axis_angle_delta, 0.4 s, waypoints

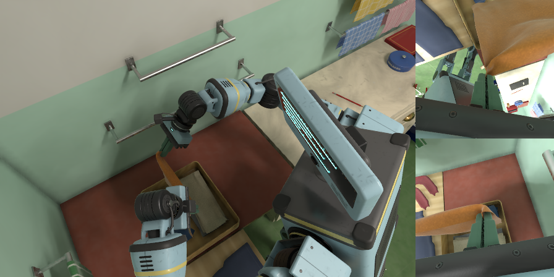R 582 159 358, 25 57 -78, 92 -40 0, 2. L 372 270 375, -16 -45 -88, 59 -76 28, 2. Base. Camera 142 491 1220, 33 -45 -83, -83 -56 -3

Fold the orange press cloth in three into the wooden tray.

right position: 0.0 -0.1 -0.1; rotation: -0.48 0.86 0.14 0.2; gripper: 0.0
left position: -0.1 -0.2 -0.2; rotation: 0.35 0.63 0.69 0.1; gripper: 0.0
base: 0.0 0.0 0.0
